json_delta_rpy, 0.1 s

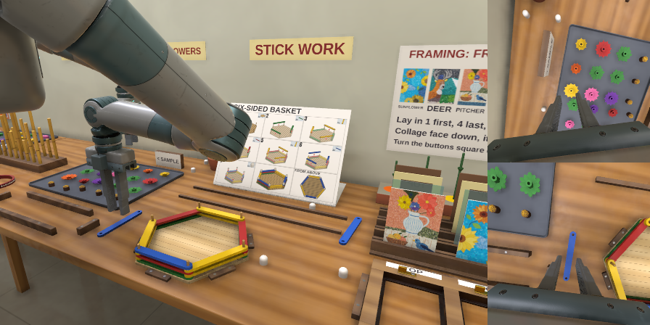R 269 142 48, 0 0 -100, 41 -91 0, 36. L 461 535 121, 0 0 -100, -72 -69 0, 36. Base. Camera 50 -682 440, 59 74 -32, 78 -62 -1

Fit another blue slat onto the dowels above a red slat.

{"right": {"position": {"x": 0.0, "y": -0.9, "z": -0.4}}, "left": {"position": {"x": -0.3, "y": -1.1, "z": 0.3}}}
